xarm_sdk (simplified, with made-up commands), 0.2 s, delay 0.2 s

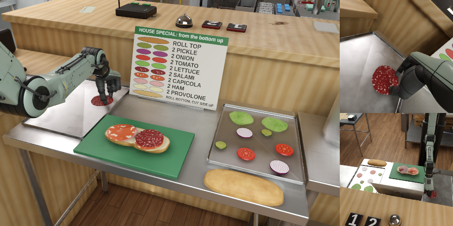R 708 208 23, 0 0 -100, 95 30 0, 22, tips 19 27 148, 20 85 150, 8 52 90, -13 49 79. Base. Camera -44 -516 609, 73 40 -54, 50 -86 4
arm.set_servo_cartesian([707.7, 207.7, 23.2, 179.7, -0.1, 107.8])
arm.set_gripper_position(166)
arm.move_thumb(19.0, 26.9, 148.5)
arm.move_index(19.7, 84.6, 149.7)
arm.move_middle(7.5, 52.3, 90.0)
arm.move_ring(-13.3, 48.7, 79.3)
base.move(0.0, 0.0, 0.0)

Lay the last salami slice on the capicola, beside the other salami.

arm.set_servo_cartesian([707.2, 207.6, 18.2, 179.8, -0.1, 107.8])
arm.set_gripper_position(128)
arm.move_thumb(19.0, 31.2, 148.5)
arm.move_index(19.7, 81.5, 149.7)
arm.move_middle(7.4, 52.4, 90.1)
arm.move_ring(-13.3, 48.3, 78.8)
